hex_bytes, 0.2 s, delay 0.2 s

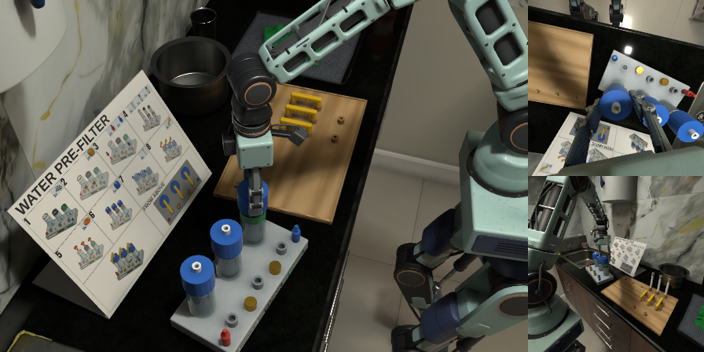R -19 901 741, 0 100 0, 16 0 -99, 58. Base. Camera 1082, 0 75 66, 100 0 0

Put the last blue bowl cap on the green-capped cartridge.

7FC801846800800800A4C800800800
